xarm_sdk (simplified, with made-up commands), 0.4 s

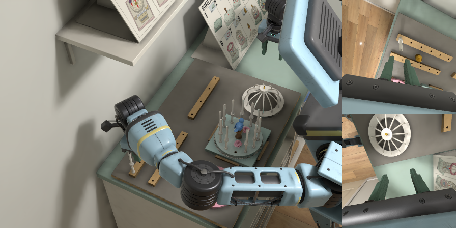R 416 -252 978, 0 0 -100, 100 1 0, 52. L 629 312 946, -1 0 -100, 16 -99 -1, 24. Base. Camera 41 997 2196, 35 -53 -77, -87 -49 -6
right.set_servo_cartesian([415.6, -251.8, 978.4, 179.9, 0.0, 90.3])
right.set_gripper_position(399)
left.set_servo_cartesian([628.5, 311.8, 945.7, -179.7, 0.7, 9.5])
left.set_gripper_position(185)
base.move(0.0, 0.0, 0.0)

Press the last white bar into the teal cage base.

right.set_servo_cartesian([415.8, -252.1, 978.1, 179.9, -0.1, 90.3])
left.set_servo_cartesian([661.7, 321.1, 924.1, -179.6, 0.3, 9.5])
